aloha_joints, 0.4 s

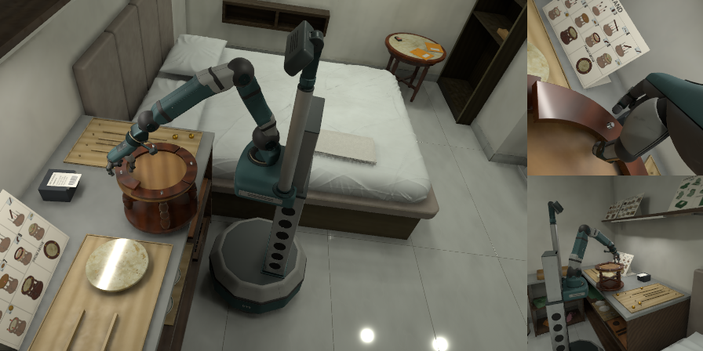R joints -33 17 105 18 -6, 538 324 1030, 8 -2 -100, 79 61 5, 33, tips 15 14 124, 15 80 125, 6 43 72. Torso joints 591. Base. Camera -72 1194 2048, 7 -70 -71, -97 -20 11
[-0.575, 0.293, 1.834, 0.318, -0.099, 0.34, 0.015, 0.014, 0.124, 0.015, 0.080, 0.125, 0.006, 0.043, 0.072, 0.591, 0.000, 0.000, 0.000]

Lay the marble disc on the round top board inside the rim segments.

[-0.603, 0.185, 1.946, 0.195, -0.067, 0.34, 0.015, 0.014, 0.124, 0.015, 0.079, 0.125, 0.006, 0.043, 0.074, 0.591, 0.000, 0.000, 0.000]
